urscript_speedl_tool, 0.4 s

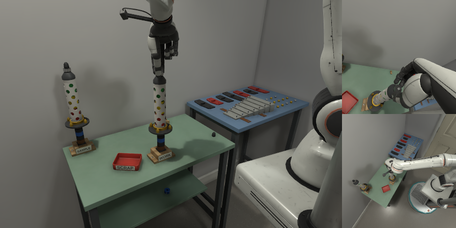R -48 212 851, 2 100 1, -2 -1 100, 25, tips 21 43 177, 34 89 178, 8 90 178, -14 57 93, -30 56 83. Base. Camera 1330, 0 42 91, 100 0 0

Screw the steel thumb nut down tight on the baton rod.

speedl(in_tool([-0.001, -0.001, 0.000, 0.00, 0.01, -0.67]), a=5)
rq_move(247)
set_thumb([0.007, 0.062, -0.022])
set_index([-0.006, -0.029, -0.011])
set_middle([0.000, -0.025, -0.013])
set_ring([0.000, 0.000, -0.009])
set_little([0.000, 0.000, -0.008])
set_base([0.000, 0.000, 0.000])
